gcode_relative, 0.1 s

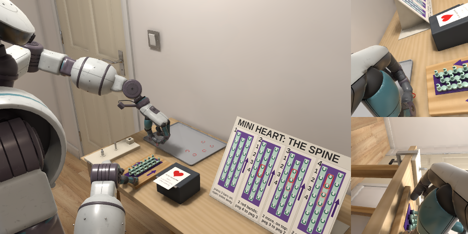R 463 190 29, 76 20 -62, -21 98 7, 43, tips 13 15 151, 21 103 153, 8 55 93. L 664 277 64, -4 -8 -100, -53 85 -5, 0, tips 24 -48 134, 28 -63 135, 8 -54 84. Camera 20 -893 832, 48 76 -44, 83 -55 -5

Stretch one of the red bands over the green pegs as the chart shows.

T1 G91 G1 X0.0 Y-0.1 Z0.0 A0.0 B0.0 C0.0 S28.6
T2 G91 G1 X-17.7 Y-12.5 Z0.0 A0.1 B-0.6 C-1.2 S0.1
